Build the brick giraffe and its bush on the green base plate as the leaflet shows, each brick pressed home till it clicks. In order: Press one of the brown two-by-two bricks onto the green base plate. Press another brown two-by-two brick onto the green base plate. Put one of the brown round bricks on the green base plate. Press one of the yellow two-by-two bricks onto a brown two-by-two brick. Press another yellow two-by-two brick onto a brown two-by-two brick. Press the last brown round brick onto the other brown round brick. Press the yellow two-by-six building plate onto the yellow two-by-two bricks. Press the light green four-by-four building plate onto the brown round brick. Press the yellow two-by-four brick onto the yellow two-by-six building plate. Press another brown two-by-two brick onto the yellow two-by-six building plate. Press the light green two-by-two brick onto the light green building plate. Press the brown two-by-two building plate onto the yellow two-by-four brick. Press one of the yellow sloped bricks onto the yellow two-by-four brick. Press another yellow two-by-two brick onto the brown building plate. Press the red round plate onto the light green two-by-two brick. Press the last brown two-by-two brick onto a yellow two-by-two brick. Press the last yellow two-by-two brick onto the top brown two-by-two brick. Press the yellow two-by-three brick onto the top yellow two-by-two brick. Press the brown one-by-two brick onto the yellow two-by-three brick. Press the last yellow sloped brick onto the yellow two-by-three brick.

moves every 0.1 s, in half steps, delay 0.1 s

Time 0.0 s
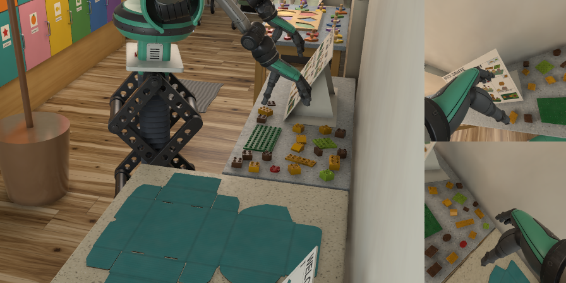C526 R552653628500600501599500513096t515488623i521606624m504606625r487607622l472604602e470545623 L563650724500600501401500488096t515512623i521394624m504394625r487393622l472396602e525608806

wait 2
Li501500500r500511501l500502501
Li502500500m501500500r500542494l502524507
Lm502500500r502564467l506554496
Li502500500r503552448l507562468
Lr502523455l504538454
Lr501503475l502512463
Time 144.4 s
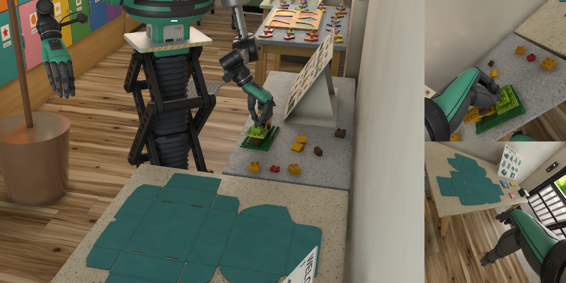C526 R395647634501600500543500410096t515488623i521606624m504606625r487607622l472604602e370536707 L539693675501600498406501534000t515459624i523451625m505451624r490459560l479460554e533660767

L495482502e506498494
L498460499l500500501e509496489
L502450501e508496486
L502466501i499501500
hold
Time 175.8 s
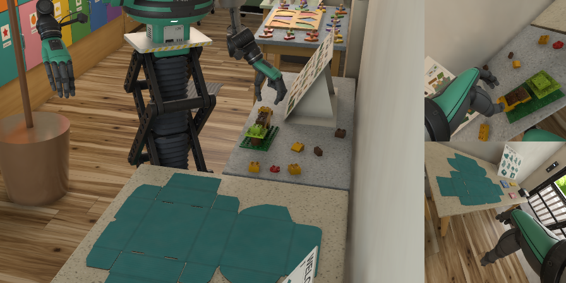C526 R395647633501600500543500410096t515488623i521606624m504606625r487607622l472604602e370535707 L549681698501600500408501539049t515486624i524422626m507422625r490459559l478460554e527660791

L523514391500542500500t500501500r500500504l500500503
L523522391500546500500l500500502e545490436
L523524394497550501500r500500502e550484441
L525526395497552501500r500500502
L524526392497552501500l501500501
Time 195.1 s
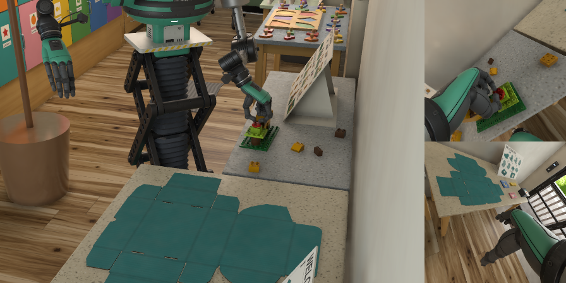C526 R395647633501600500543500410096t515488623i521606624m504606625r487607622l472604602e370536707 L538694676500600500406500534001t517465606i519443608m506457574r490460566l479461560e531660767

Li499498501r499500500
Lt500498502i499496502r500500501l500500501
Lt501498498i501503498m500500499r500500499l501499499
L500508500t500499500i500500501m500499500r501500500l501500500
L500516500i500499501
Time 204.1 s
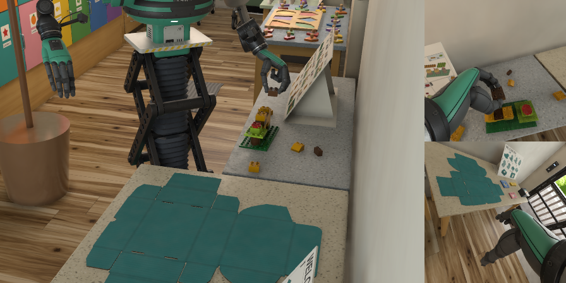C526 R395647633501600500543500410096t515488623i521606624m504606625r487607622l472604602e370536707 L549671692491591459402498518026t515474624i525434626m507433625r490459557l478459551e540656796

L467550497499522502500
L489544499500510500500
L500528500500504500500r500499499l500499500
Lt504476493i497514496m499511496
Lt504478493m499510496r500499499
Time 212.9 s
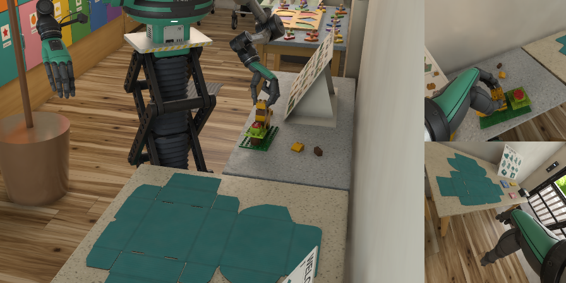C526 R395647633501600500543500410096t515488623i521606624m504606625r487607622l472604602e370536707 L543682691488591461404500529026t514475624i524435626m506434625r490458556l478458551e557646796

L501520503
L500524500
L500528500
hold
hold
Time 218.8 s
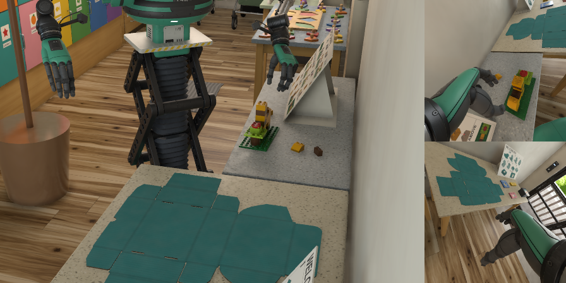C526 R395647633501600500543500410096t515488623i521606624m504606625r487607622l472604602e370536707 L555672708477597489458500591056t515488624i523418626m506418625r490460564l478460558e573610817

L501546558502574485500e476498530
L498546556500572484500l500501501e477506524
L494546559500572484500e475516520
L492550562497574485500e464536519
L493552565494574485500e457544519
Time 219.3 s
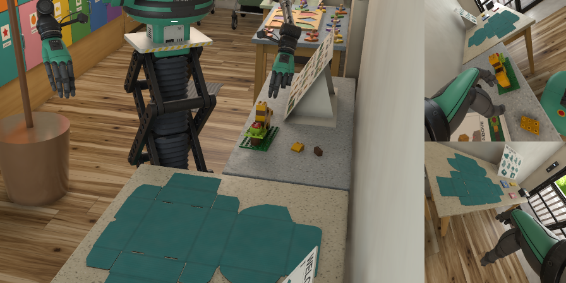C526 R395647633501600500543500410096t515488623i521606624m504606625r487607622l472604602e370536707 L556685724489599503524500597056t515488624i523418626m506418625r490460566l479461560e566611825

L493554569493572487500e466530515
L492558571494566490500e467526514
L494552559495552493500e471524511
L497542542497534494500e485512506
L498526524498518496500
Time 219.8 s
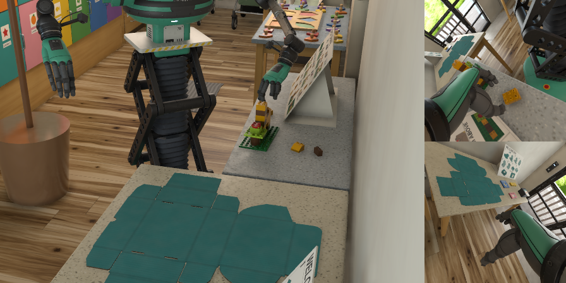C526 R395647633501600500543500410096t515488623i521606624m504606625r487607622l472604602e370535707 L554699741499600500572501570056t515488624i523418626m506418625r490460566l478461560e555619829

hold
hold
hold
hold
L497520498t500496500i500504500m500504500
L493538496t500495500i500505500m500505500
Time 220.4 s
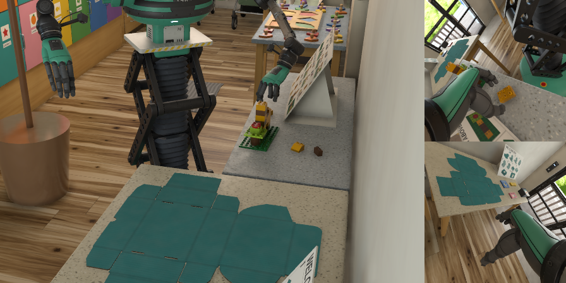C526 R395647633501600500543500410096t515488623i521606624m504606625r487607622l472604602e370536707 L554701743500600500575500566056t515488624i523418626m506418625r490460566l478461560e555620830

L493544496t500495500m500505500
L497536498t500496500i500505500m500505500
L500524500t500496500i500506500m500505500
L500510500t500496500i500506500m500505500
Lt500496500i500506500m500505500
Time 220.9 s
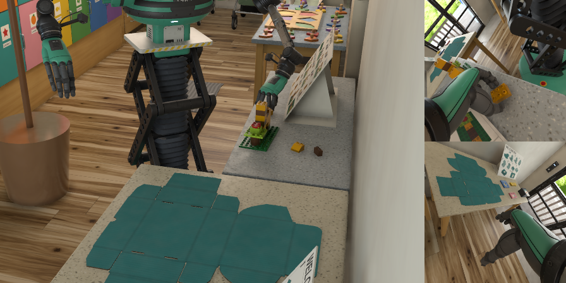C526 R395647633501600500543500410096t515488623i521606624m504606625r487607622l472604602e370536707 L553711742500600500575500566042t515482624i523426626m506425625r490460566l478461560e555624827

L500500500t500496500i500506500m500505500
Lt500496500i500506500m500505500
Lt500496500i500506500m500505500
Lt500501500i500502500m500505500
Lt500501500m500502500
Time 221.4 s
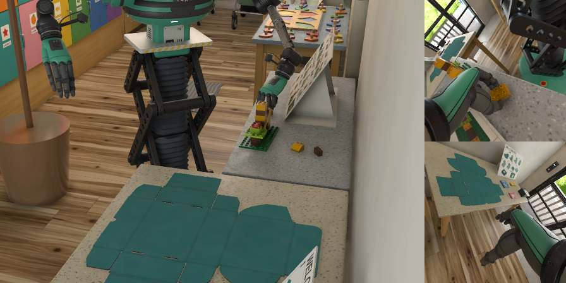C526 R395647633501600500543500410096t515488623i521606624m504606625r487607622l472604602e370536707 L552711742500600500575500566030t515478624i524434626m506433625r490460566l478461560e555624827

L500496500t501488498i499507498m500504498r500500499l500499499
L500474500500498500500t502474493i499513496m500508496r500500497l501500497
L500448496500492500500t503466488i498517494m499513494
L501428473500472500500t503468489r500500497l501499497
L503420451502452501500i497518494m499515494r500500497l501499497
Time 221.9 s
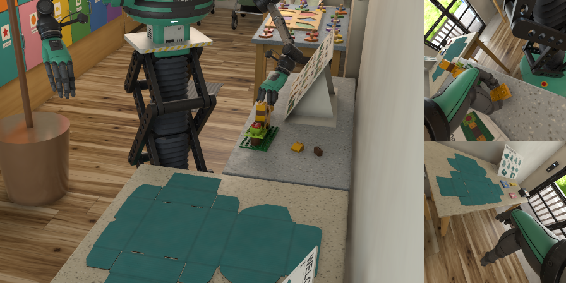C526 R395647633501600500543500410096t515488623i521606624m504606625r487607622l472604602e370536707 L553707742500600500574500567026t515476624i524435626m507434625r490460564l479461558e555622829

L505424438502438501500
L505434434500430500500t504469489r500500497l500500498
L507444435500428500500
L505450438499428502500m499514494r500499497l500500498e466556483
L506452441499428502500e458572472
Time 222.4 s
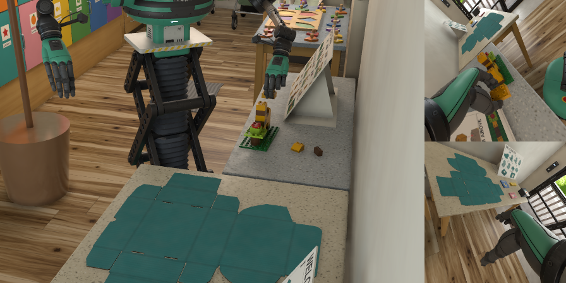C526 R395647633501600500543500410096t515488623i521606624m504606625r487607622l472604602e370536707 L554687727500600501526499596026t515476624i524436626m506435625r490460560l479460554e551624830

L505452443500428500500e461580455
L505454443500428500500r500499498l500499498e467584436
L504456440498428499500e474584416
L501456438500428500500e481580395
L494454437500428500500r499499499l500499499e484574374
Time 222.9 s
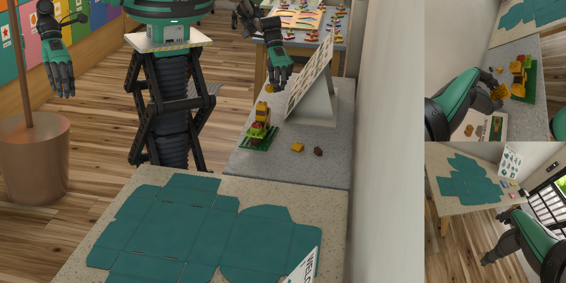C526 R395647633501600500543500410096t515488623i521606624m504606625r487607622l472604602e370536707 L555676712499600500468500595026t515476624i523436626m506435625r490459557l479460552e541645816

L482460435500428500500
L466468435503430499500
L447490443503436499500
L439514454502444501500
L455532474500462500500
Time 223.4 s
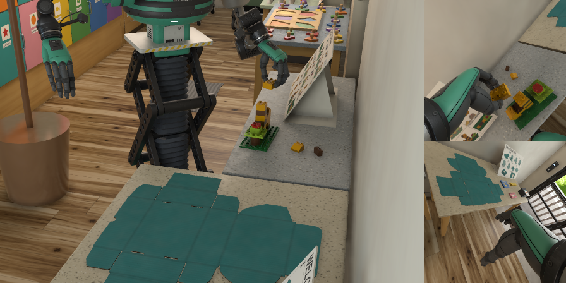C526 R395647633501600500543500410096t515488623i521606624m504606625r487607622l472604602e370535707 L549666694500600499414501550026t515476624i523436626m506435625r490458556l478458551e534660781

L480536491501478498500
L496526500
hold
hold
hold
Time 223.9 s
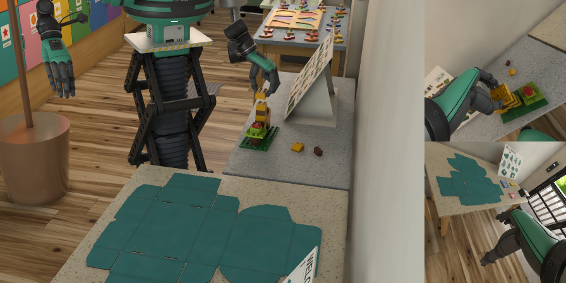C526 R395647633501600500543500410096t515488623i521606624m504606625r487607622l472604602e370536707 L542672691501600499405501532026t515476624i523436626m506435625r490458556l478458551e528662775

L499512497499498502500
L500524496498496503500
L501524498
L501520498
L500516500498498499500
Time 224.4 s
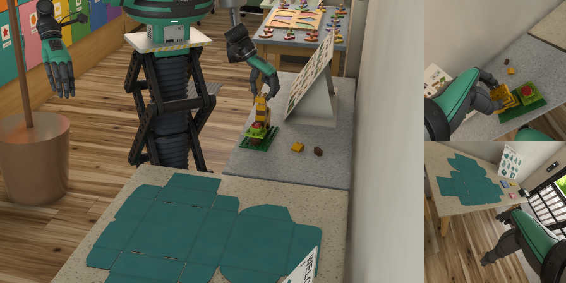C526 R395647633501600500543500410096t515488623i521606624m504606625r487607622l472604602e370536707 L542676690500600499405500531026t515476624i523436626m506435625r490458556l478458551e526662776

L500514500
L500514500500500500500
L500520500
L500524500
L500522500
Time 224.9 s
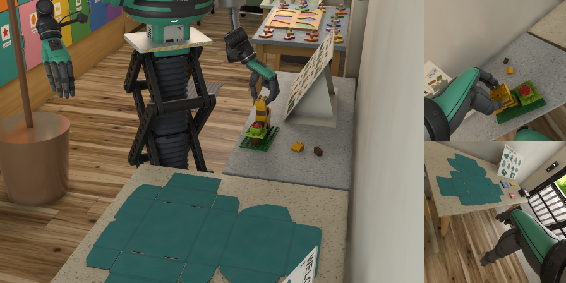C526 R395647633501600500543500410096t515488623i521606624m504606625r487607622l472604602e370536707 L542679690500600498405501530026t514476624i523436626m506435625r490458556l478458551e526662778

hold
hold
L500516500
L499510502
hold
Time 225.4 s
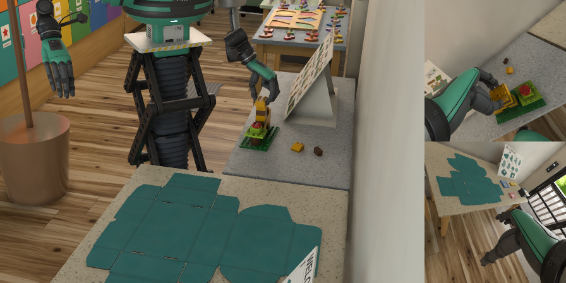C526 R395647634501600500543500410096t515488623i521606624m504606625r487607622l472604602e370536707 L542679690500600497405501530025t514476624i523436626m506435624r490458556l478458551e526662778

hold
hold
L500506500t503476493i499513496m500511496
L500500500t501492499i500505499m500504499
L500500500t500501500i500499500m500499500
L500496500t500501500i499499500e508498498
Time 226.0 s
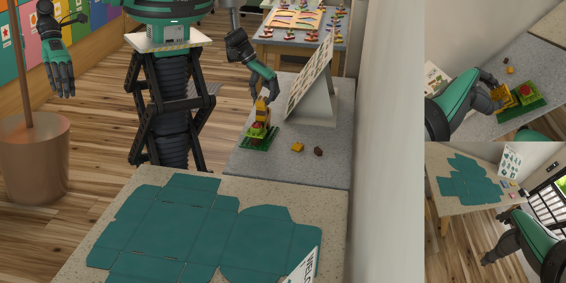C526 R395647633501600500543500410096t515488623i521606624m504606625r487607622l472604602e370536707 L543679690500600498405501530027t515477624i524435626m506435625r490458556l478458551e526662778

L499482502t500501500i499498500m500498500
L499466502t500502500i500498500m500498500
L499454502t500504500i500493500m500494500r500501501l500501501
L500452500t500506500i500489500m500491500r501503503l501503503
L500470500t500504500i500491499r500502506l500501504
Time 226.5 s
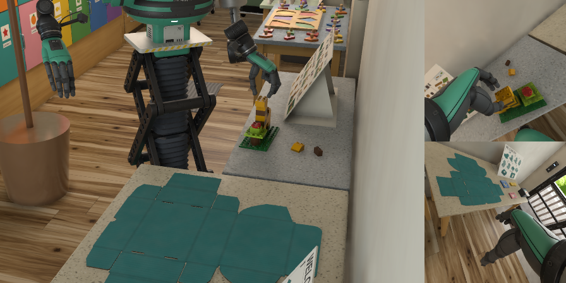C526 R395647633501600500543500410096t515488623i521606624m504606625r487607622l472604602e370535707 L542671690500600498405501530036t514481624i523430626m506430625r490458556l478459551e527662775

Ll501501503
L500498500i500499500l501500505
Lr500500502l501501504
L504498500t501497500i500502500m500502500r500500504l500500504
L523484497t501495500i500501500m500501500
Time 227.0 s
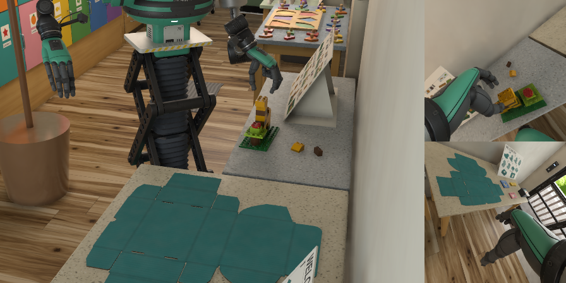C526 R395647633501600500543500410096t515488623i521606624m504606625r487607622l472604602e370536707 L542668690500600498405500530046t514484624i523423626m506424625r490460563l479461558e527662773

L545468493t501489498i500504499m500504499r500499501l500499500
L568450490t500498500i500501500m500501500r500500501l501500501
L584440486t500493499i500505500m500504500r500500499l501500499
L592438479t500504501i500501500m500499501r500500501l500501501
L593442470
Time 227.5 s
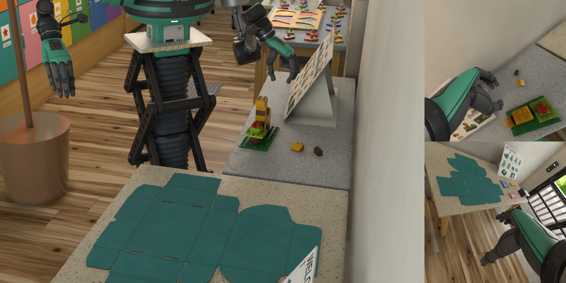C526 R395647633501600500543500410096t515488623i521606624m504606625r487607622l472604602e370536707 L558657687500600499405500530034t515476624i523427625m506427625r490460565l479461559e533660766

L590450454e551466439
L584464437498498499500i500499500e547462437
L575488421498490499500
L563514414498478499500
L547552425501468498500
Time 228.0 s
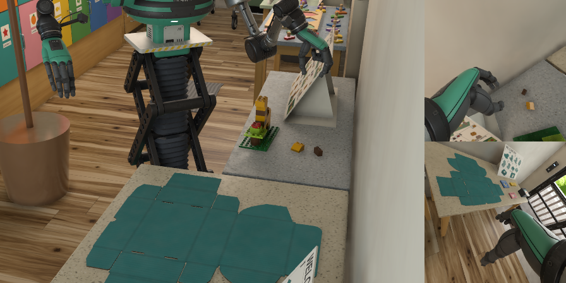C526 R395647633501600500543500410096t515488623i521606624m504606625r487607622l472604602e370536707 L581649671499600499403499525039t515480624i523426625m506426625r490460566l478461560e544651748

L533584445501460498500
L518606469498456499500
L506616485498456499500
L500620496501458498500
L500618500501462498500
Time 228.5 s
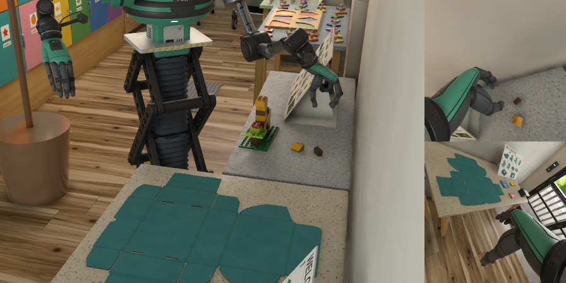C526 R395647633501600500543500410096t515488623i521606624m504606625r487607622l472604602e370536707 L587673661499600500401499489039t515480624i523426625m506426625r490460566l478461560e540647738

L500610500498472499500
L498598499498484499500
L498574499
L500552500500498500500
L500526500
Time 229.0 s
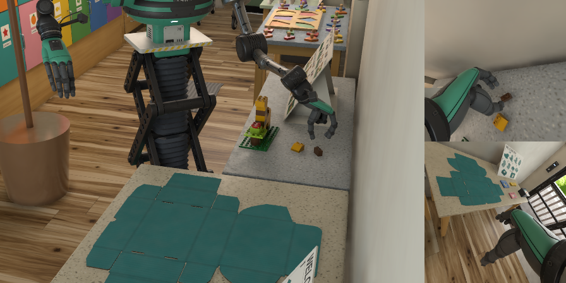C526 R395647633501600500543500410096t515488623i521606624m504606625r487607622l472604602e370536707 L587698661500600500404500472039t515480624i523426625m506426625r490460566l478461560e535647735

L499508502
hold
hold
L502518501t500497500i500502500m500503500
L501536503500502500500t500495500i500504500m500505500
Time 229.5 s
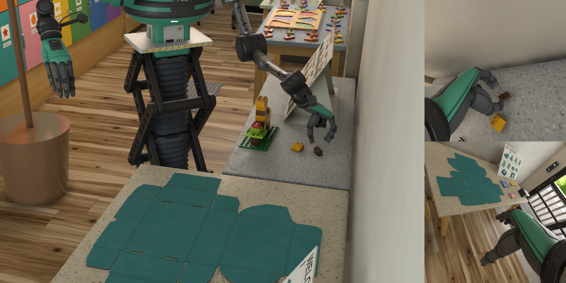C526 R395647633501600500543500410096t515488623i521606624m504606625r487607622l472604602e370536707 L587701661500600500404500472039t515480624i523426625m506426625r490460566l478461560e535647735

L500542504t500495500m500505500
L499538502t500495500i500504500m500505500
L500524500t500496500i500504500m500505500
L500510500t499496500i500504500m500505500
Lt499496500i500504500m500505500
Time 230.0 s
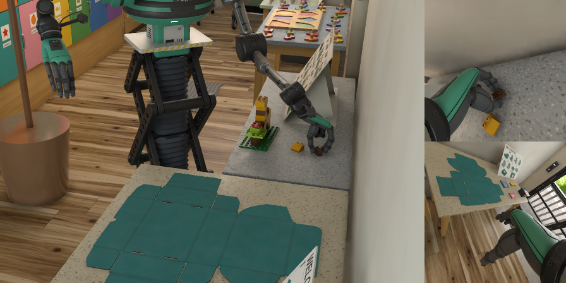C526 R395647633501600500543500410096t515488623i521606624m504606625r487607622l472604602e370536707 L587710662500600500404500473025t516473624i523432625m506434625r490460566l478461560e535646734

Lt500496500i500504500m500505500
Lt500496500i500504500m500505500
Lt500495500i500504500m500505500
Lt500495500i500504500m500505500
Lt500500499i500504500m500501499
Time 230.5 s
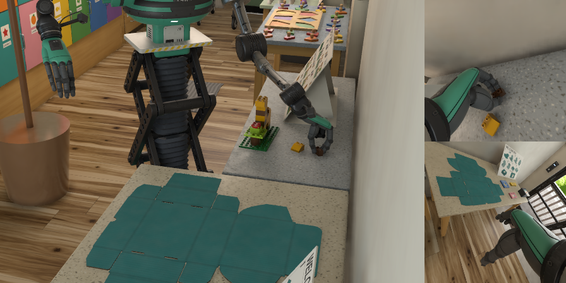C526 R395647633501600500543500410096t515488623i521606624m504606625r487607622l472604602e370536707 L587710662500600500404500473014t515468625i523438625m506440626r490460566l478461560e535646734

L500496500t500494498i500502499m500504498
L500474500t502482494i499506498m500509496r500500498l501499498
L500446500500502500500t503470489i498511496m500513494r500500497e516504516
L498420503500514500500t503468486i498514494m499515492l501499497e537510537
L491406508500528500500m499516492r500500497e550512554
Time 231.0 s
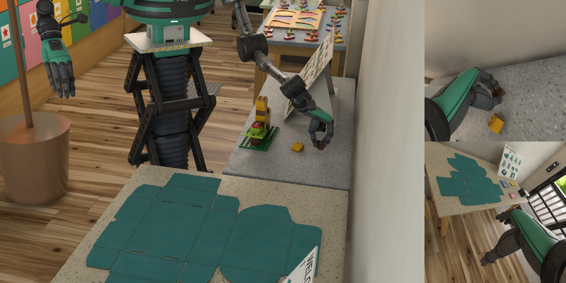C526 R395647633501600500543500410096t515488623i521606624m504606625r487607622l472604602e370536707 L587705661500600500404500473010t516466624i524439625m507441626r490460564l479461558e536647736

L476414518500548500500r500500497l501500498e546520572
L462428527500564500500i497514495l500500498e535524584
L454444532502572501500r500500497l500500498e528522589
L454454532500572500500e530514586
L454464532500572500500r500499497l500499498e531506584
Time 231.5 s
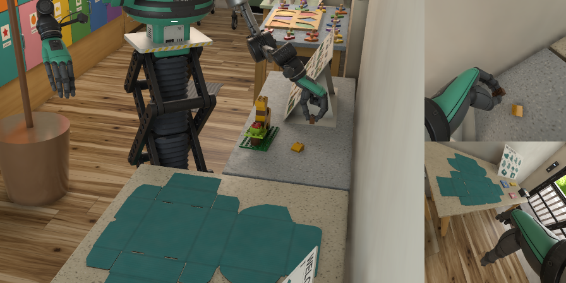C526 R395647633501600500543500410096t515488623i521606624m504606625r487607622l472604602e370536707 L579683667500600500403500524010t516465624i523440625m509441626r490460560l479460555e546652755

L454468532501572503500e531496580
L456470533501572503500e534488574
L456472533500570500500t503471487r500499498l500499498
L456474533500570500500
L454474532499572502500m497517492
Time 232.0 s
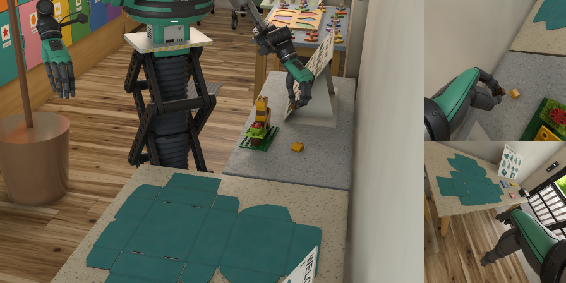C526 R395647633501600500543500410096t515488623i521606624m504606625r487607622l472604602e370536707 L569676675500600500432500573010t516465624i523440625m509441626r490459557l478459553e555651775

L454474532501572503500m497517491r500499499
L453472533501572503500
L450472536499572502500
L448472539499570502500
L444472542502568501500
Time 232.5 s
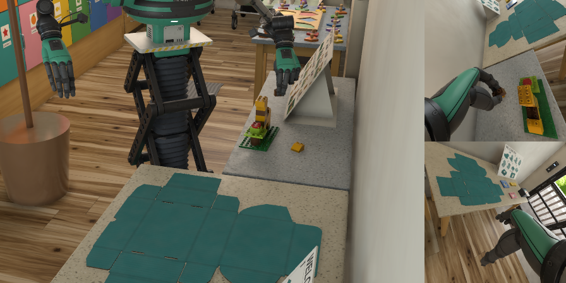C526 R395647633501600500543500410096t515488623i521606624m504606625r487607622l472604602e370536707 L555668685500600501497499600010t516465624i523440625m510441626r490458556l478458551e564642789

L442478541502562501500
L457496531501546503500
L476514518501528503500t504470487i498513495m495518491
L489514507
hold
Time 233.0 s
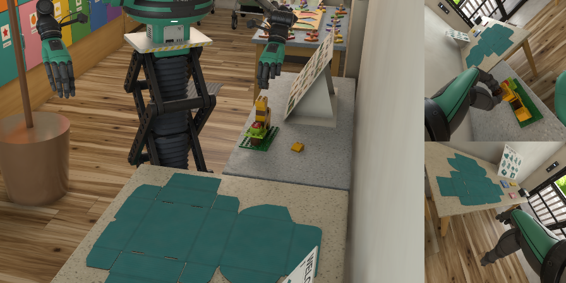C526 R395647633501600500543500410096t515488623i521606624m504606625r487607622l472604602e370536707 L544666693499600502538499593010t516465624i523440625m504442626r490457556l478458551e569636794

Lt503470486m503513493
Lt500469486i498515494m505510495
L501502498499504502500
L503512495498516503500t498470486m501512493
L502524492497526505500
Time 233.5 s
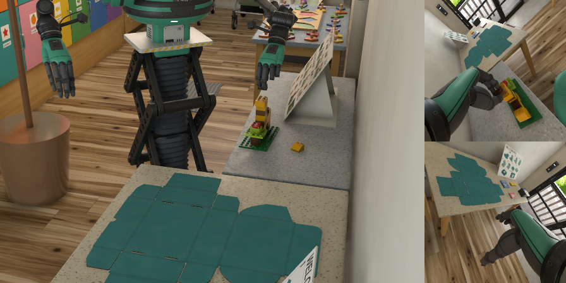C526 R395647633501600500543500410096t515488623i521606624m504606625r487607622l472604602e370536707 L544667693499600502539499592009t519465624i524439625m506443625r490457556l478458551e568636794

L501524494498520503500m499514492
L502520497
L500514500
L499512502
hold
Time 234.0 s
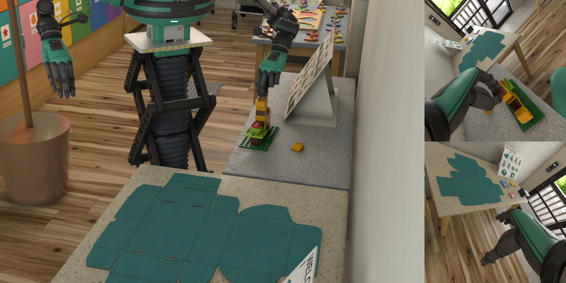C526 R395647633501600500543500410096t515488623i521606624m504606625r487607622l472604602e370536707 L544673692497600501551501586009t518465624i524440625m508442625r490457556l478458551e568637793

L500504500
Lt498470487i498514495
hold
hold
L500498500
L500494500
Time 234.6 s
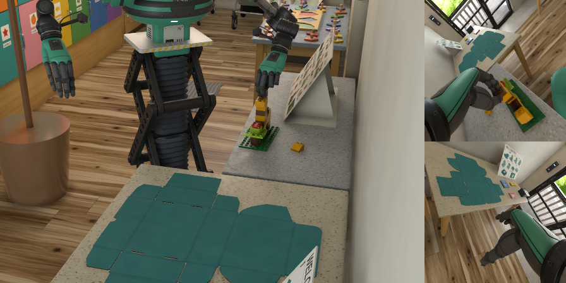C526 R395647633501600500543500410096t515488623i521606624m504606625r487607622l472604602e370536707 L544673692497600501550501586010t518465624i524440625m508442625r490457556l478458551e568637793

L500494500502494501500
L503498499502488501500t498470486i497512495m497515493
L502502501502490501500
L500506500
L500506500
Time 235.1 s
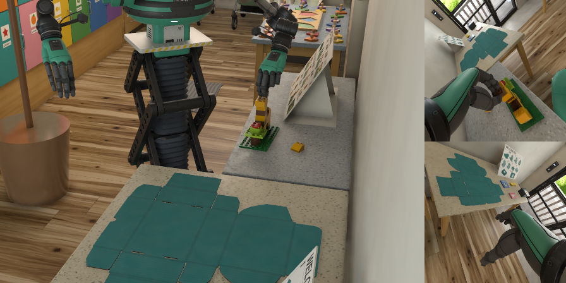C526 R395647633501600500543500410096t515488623i521606624m504606625r487607622l472604602e370536707 L544672692496600502545500589010t515465624i524440625m506441625r490457556l478458551e568637793

L500506500
hold
L500506500500500500500
hold
hold
L500500500
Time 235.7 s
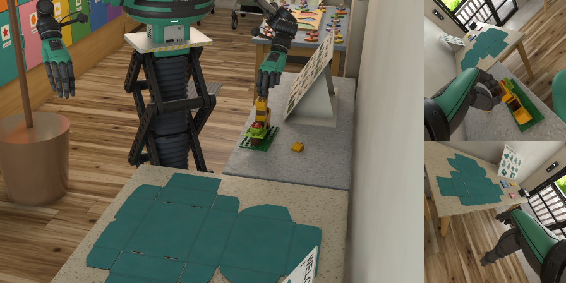C526 R395647633501600500543500410096t515488623i521606624m504606625r487607622l472604602e370536707 L544673692496600501545501589010t515465624i523440625m505441625r490457556l478458551e568637793

L500496500500498500500
L497496501496486495500
L495498504491476492500
L495500504490482494500
L498504503
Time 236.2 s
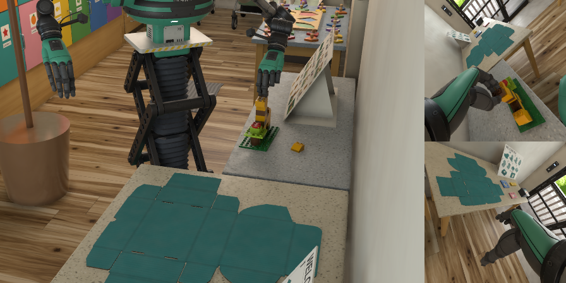C526 R395647633501600500543500410096t515488623i521606624m504606625r487607622l472604602e370536707 L544672692499600498537502593010t514465624i523440625m505441626r490457556l478458551e566638796

L500506500
L501506498
hold
hold
L502500501
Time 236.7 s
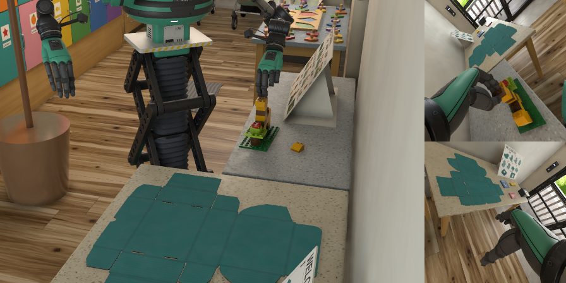C526 R395647633501600500543500410096t515488623i521606624m504606625r487607622l472604602e370536707 L543673692500600495534504594010t514465624i523440625m505441626r490457556l478458551e565638798

L502496501
L503494499502500501500
L503496499503500502500
L500502500
L500506500
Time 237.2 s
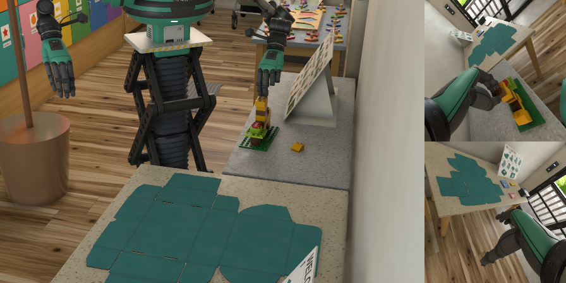C526 R395647633501600500543500410096t515488623i521606624m504606625r487607622l472604602e370536707 L544672692499600497534503594010t514465624i523440625m505441626r490457556l478458551e566637798

L500506500
L500506500
hold
hold
L500510500
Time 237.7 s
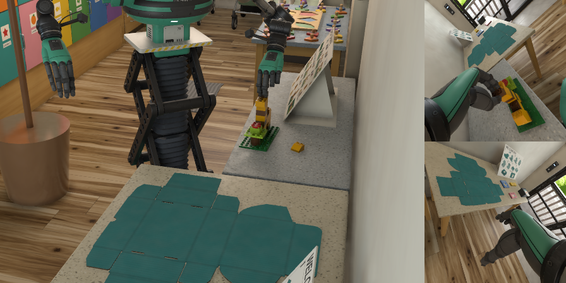C526 R395647633501600500543500410096t515488623i521606624m504606625r487607622l472604602e370536707 L544673692499600497534503594010t514465624i523440625m505441626r490457556l478458551e566638797

L500516500
L500516500
L500516500
hold
L502516501
L502512501
